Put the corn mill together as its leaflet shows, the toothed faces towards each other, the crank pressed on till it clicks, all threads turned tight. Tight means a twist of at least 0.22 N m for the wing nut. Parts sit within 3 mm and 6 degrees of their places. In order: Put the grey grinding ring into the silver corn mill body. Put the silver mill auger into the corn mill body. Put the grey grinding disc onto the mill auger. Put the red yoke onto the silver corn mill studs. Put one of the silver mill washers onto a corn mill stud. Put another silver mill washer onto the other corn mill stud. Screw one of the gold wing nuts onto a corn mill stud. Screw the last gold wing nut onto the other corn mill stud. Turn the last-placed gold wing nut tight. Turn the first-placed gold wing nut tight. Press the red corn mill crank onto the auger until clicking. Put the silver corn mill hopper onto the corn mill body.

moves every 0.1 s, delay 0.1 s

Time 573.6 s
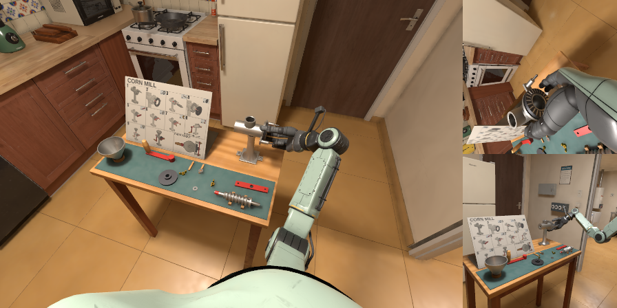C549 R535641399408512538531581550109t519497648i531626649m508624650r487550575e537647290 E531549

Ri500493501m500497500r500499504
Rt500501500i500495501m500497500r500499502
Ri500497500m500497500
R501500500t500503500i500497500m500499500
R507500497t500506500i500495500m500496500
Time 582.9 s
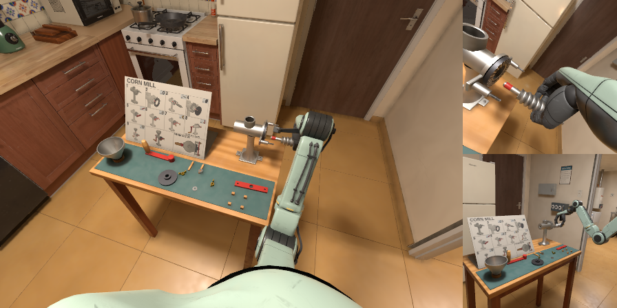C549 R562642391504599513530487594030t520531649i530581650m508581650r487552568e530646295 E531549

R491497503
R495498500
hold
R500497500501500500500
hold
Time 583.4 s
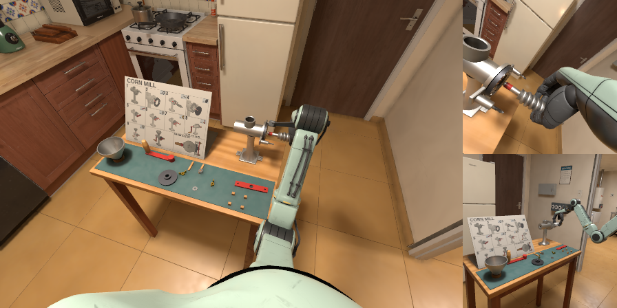C549 R559641393504599513531487594030t520531649i530581650m508581650r487552568e529646296 E531549

R500498499
hold
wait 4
R499497499
hold
hold
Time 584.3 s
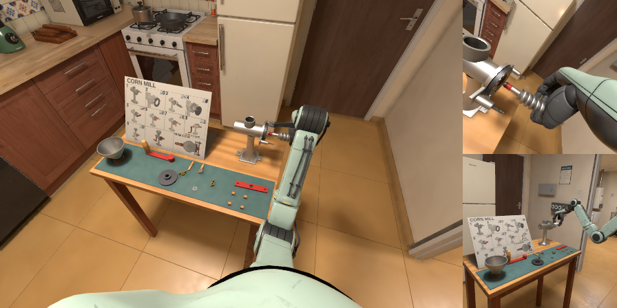C549 R559641393504599513530486594030t520531649i530581650m508581650r487552568e529646295 E531549

R500497499
hold
R499497500
R494497502
R489497503
R484497504500500499500
R482497505
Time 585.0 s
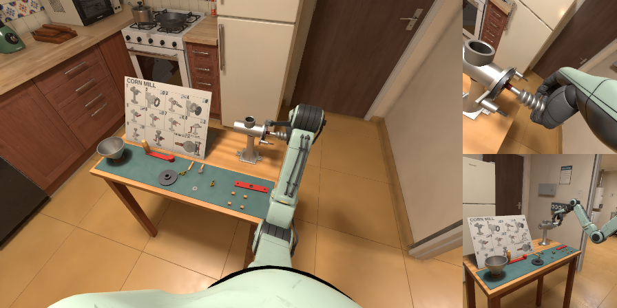C549 R555641394505599513530486594030t520531649i530581650m508581650r487552568e527646296 E531549

R485498505
R488498504
R489498503
R489497502
R489497502
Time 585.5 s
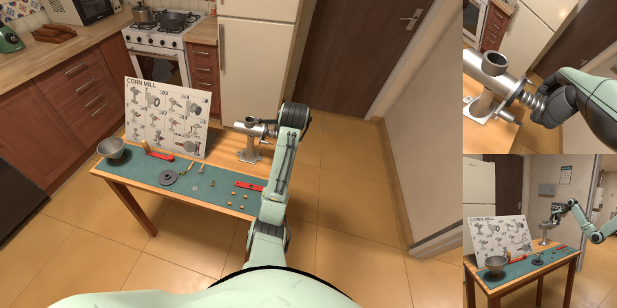C549 R548641396505599513531486594030t520531649i530581650m508581650r487552568e523646298 E531549

R488498503
R487498504
R488498504
R489498503
R491498502
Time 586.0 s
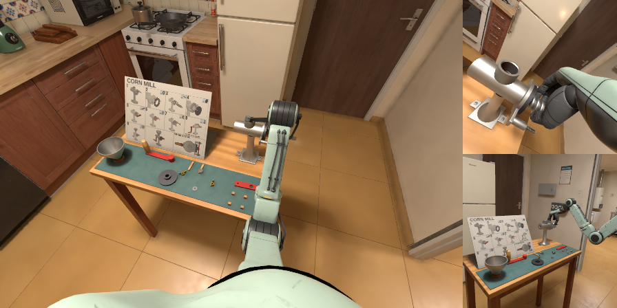C549 R541641399505599513530486594030t520531649i530581650m508581650r487552568e520646299 E531549

R495498501
hold
hold
R500499499t502528491i498486496m500486495
Rt500510498i499495499m500495499
Rt500499500i500501500m499500500
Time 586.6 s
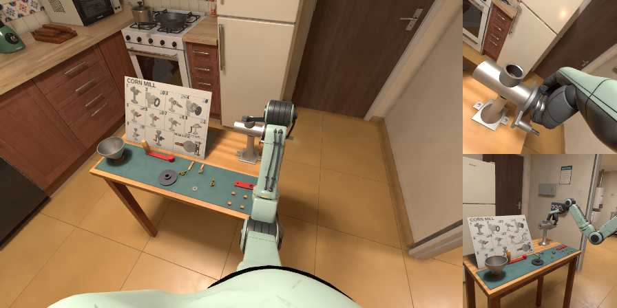C549 R540641399505599513530486594031t519531649i530581650m508581650r487552568e520646299 E531549

Rm500501500
Ri500501500
Rt500501500i500501500m500501500
R500500500499500500500t500498500i500503500m500503500
Rt500494500i500507500m500506500r500499503
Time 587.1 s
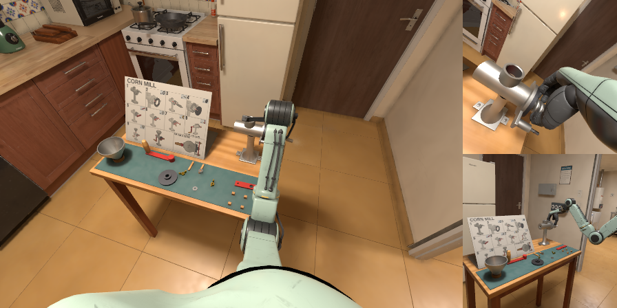C549 R540641399505599513530486594037t519528649i530584650m508583650r487552568e520645299 E531549

Rt500493499r500498507
Rt500496500i500503500r500497508
Rt501500500r500498507
Rt500501500r500499505
hold
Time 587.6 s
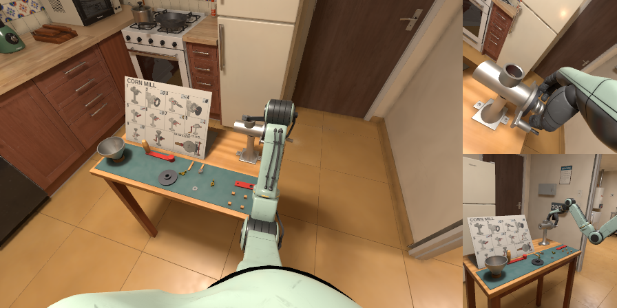C549 R540641399505599513530487594047t519523649i530589650m508588650r487548578e520645299 E531549

Rt500501500
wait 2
R505500498501500501500
R511500496501500502500
R518501494501500503500
R522501493501500504500
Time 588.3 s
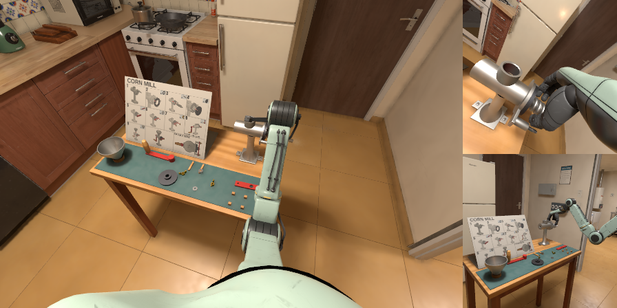C549 R543641398503599513531486594046t519524649i530589650m508589650r487548579e523646298 E531549

R523501492501500504500
R521502493501500504500
R518504494
R515506495
R512506496
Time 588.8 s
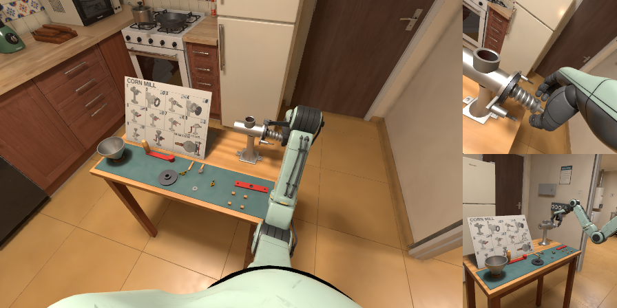C549 R555642394497599515531487594046t519524649i530589650m508589650r487548579e529647295 E531549

R508505497
hold
R502501499
R501500500
hold
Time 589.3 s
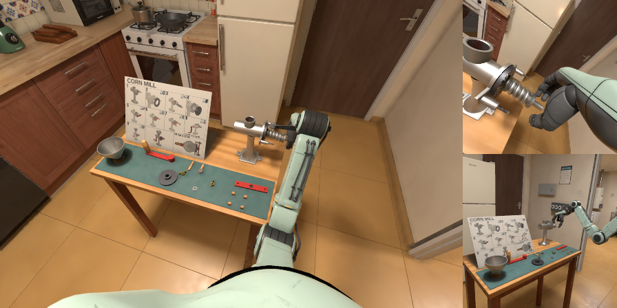C549 R558644393497599515532487594046t519524649i530589650m508589650r487548579e530647294 E531549

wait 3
Rt500502500i500498500m500497499
Rt500505500i500495500m500494499
hold
Rt500504500i500495500m500495500
Rt500504500i500495500m500496500
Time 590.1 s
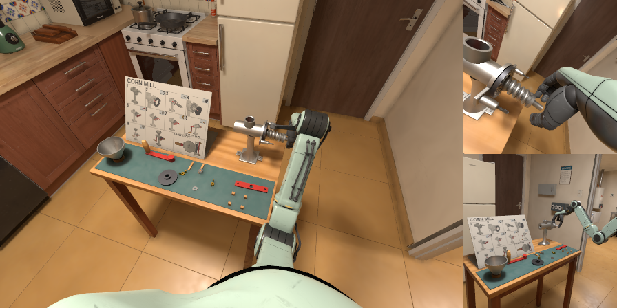C549 R558644393497599515532487594036t520528649i530584650m508583649r487548579e530647294 E531549

Rt500504500i500495500m500496500
Rt500504500i500495500m500496500
Rt500504500i500495500m500496500
Rt500504500i500495500m500496500
Rt500505500i500495500m500496500
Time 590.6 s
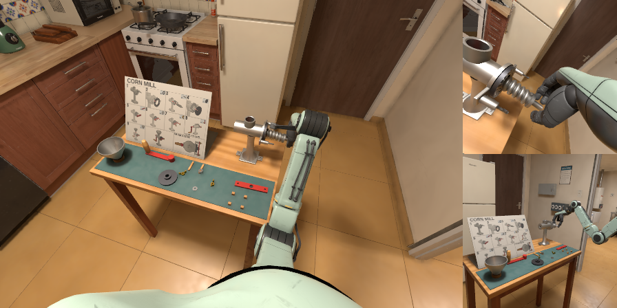C549 R558644393497599515532487594024t520534649i530577650m508577650r487548579e530647294 E531549

Rt500505500i500495500m500496500
Rt500505500i500495500m500496500
Rt500505500i500495500m500496500
Rt499505500i500494500m500496500
Rt499500499i500499499m500495500
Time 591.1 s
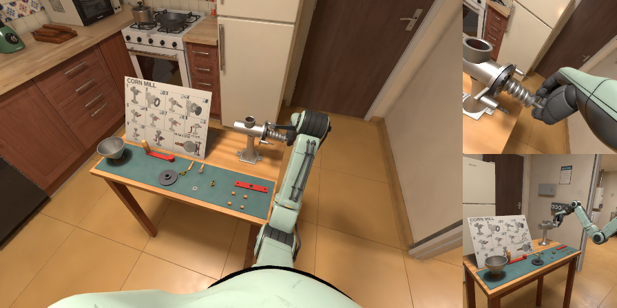C549 R558644393497599515532487594011t520540649i531570651m508571650r487548579e530647294 E531549

Rt500507498i500495498m500498499
R499500500t502522493i498489496m499492496r500500498
Rt504535486i497483494m499487493r500500496
Rt505538483i496481492m499484492
Ri496480491m499484491r500500496
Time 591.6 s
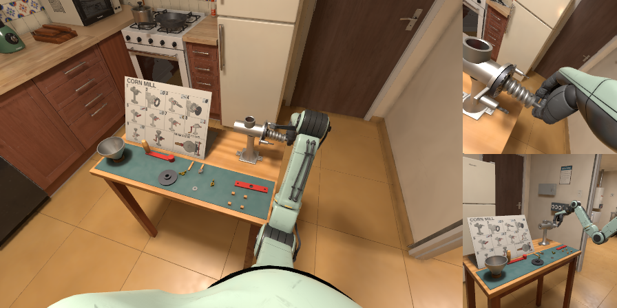C549 R558644393497599515532487594008t520542649i531569650m508569649r487548576e529647294 E531549

Rm499483491r500500497
Rr500500497
Rr500501497
hold
R499498500500499499500r500501497
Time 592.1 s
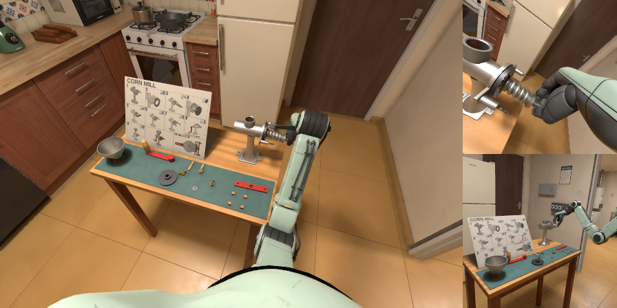C549 R558644393497599515532487594007t520542648i530569650m510568649r487549571e529647294 E531549

R498497501500499497500
R497496501499499496500r500501498
R496495501499499496500
R497495501499499496500r499502499
R496495501499499496500
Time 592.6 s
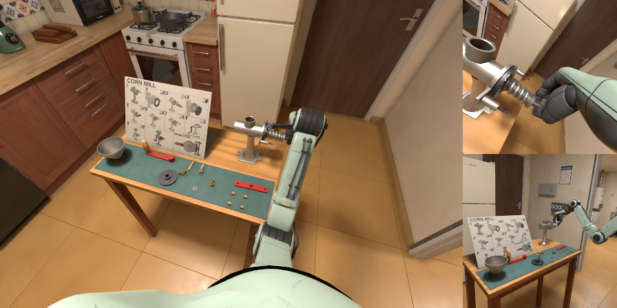C549 R557643394503599514529486595007t520542648i530569650m510568649r487550568e528647295 E531549

R492496502499499497500
R487497504499499498500
R484498505500500498500
R482499506
R484500505
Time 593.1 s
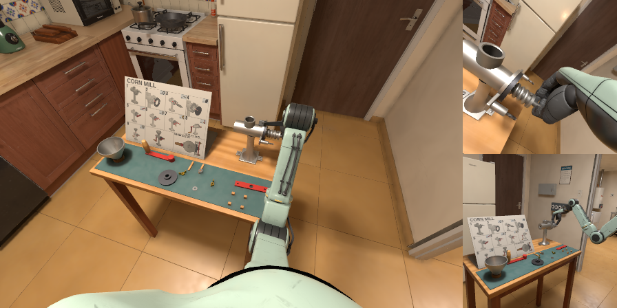C549 R551641396508599513528485595007t520542648i530569650m510568649r486552568e524646297 E531549

R486500504
R488500503
R488499503
R488499504
R487499504
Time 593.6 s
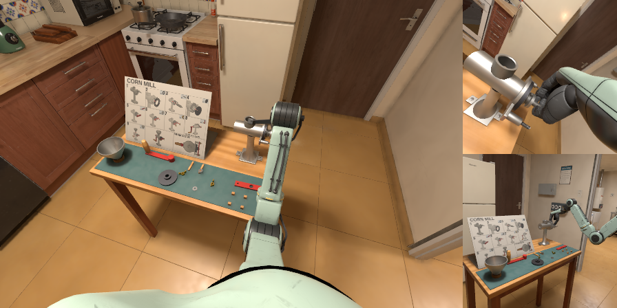C549 R544641398508599513528485595007t520542648i530569650m510568649r486552568e521646298 E531549

R488499503
R490499503
hold
R497499500
hold
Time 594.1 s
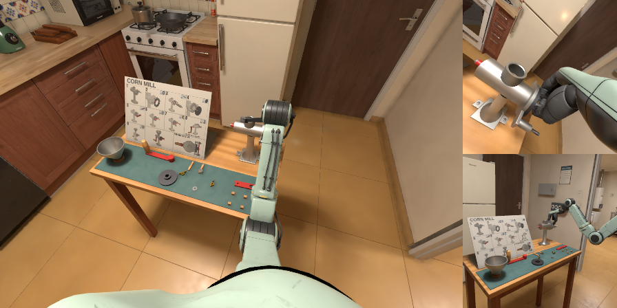C549 R539641399508599513528485595007t520542648i530569650m510569649r486552568e518646299 E531549

hold
R499500500500500500500
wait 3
Rt503523492i498488496m498489495
Rt500504499i500498499m499498499
Rt500499500i500501500m500501500
hold
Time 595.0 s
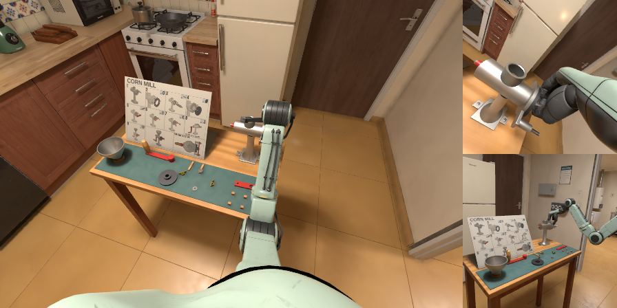C549 R540641399508599513529485595009t520541649i530570650m510570650r486552568e519646299 E531549

Rt500500499i500501500m501500500
Rt500499500m500501500
Rt500497500i500504500m500504500
Rt500493500i500509499m500508499r500498505
Rt500492500i500513499m499509500r501497508
Ri501513499m498506500r501497508
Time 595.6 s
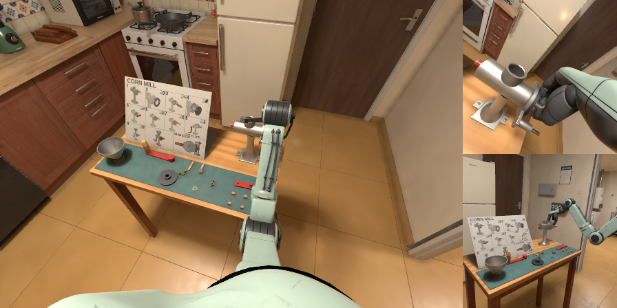C549 R540641399508599513529485595021t520535649i530574649m510576649r486550571e519646299 E531549

Rt500498500i501510500r500499506
Ri501505500r500500504
Ri502503501
hold
Ri501500501
Ri501499501
Ri501498500
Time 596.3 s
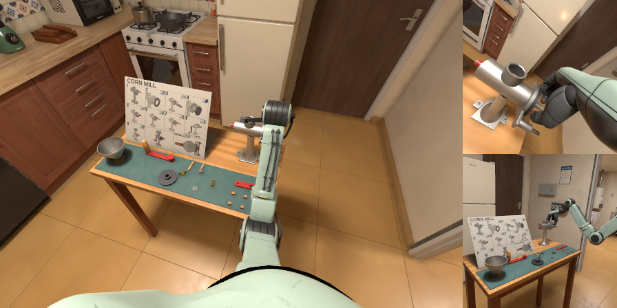C549 R540641399508599513529485595032t520532649i531585650m508580649r487549579e519646299 E531549

R500499500i501497500
R503496498
R506490496i500497500
R509482493501500500500
R510475489
R509470487
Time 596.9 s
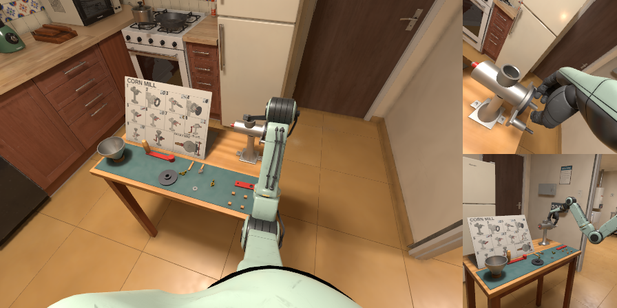C549 R543635397508599514529485595030t520532649i531581650m508580649r487549579e522644301 E531549

R507470488i499500500
R504474490
R503479492
R503486494
R502492496
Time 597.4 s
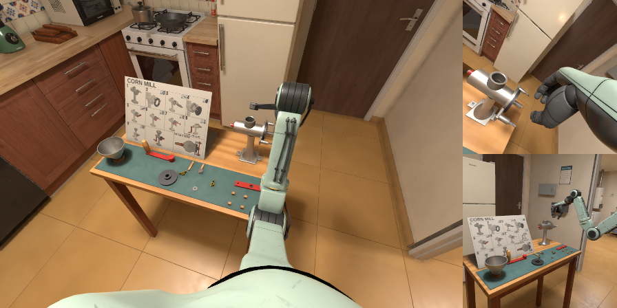C549 R546621391508599514529484594030t520532649i530581650m508580649r487549579e525639306 E531549

hold
hold
hold
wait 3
R501500501
hold
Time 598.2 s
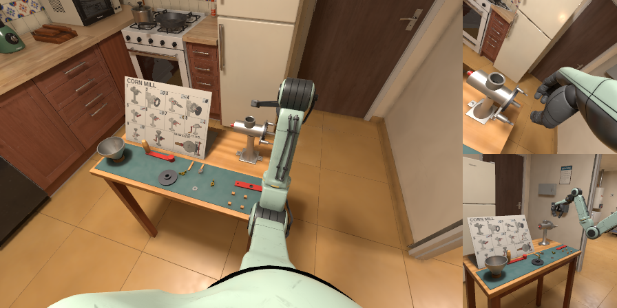C549 R546620391508599514529485595030t520532649i530581650m508580649r487549579e525639306 E531549

R500500500
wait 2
Rt500497501i500504501m500498499
Rt500485502i498518503m499484488
Rt500470502i496531502m498475468
Rt500467500i492532499m499475454
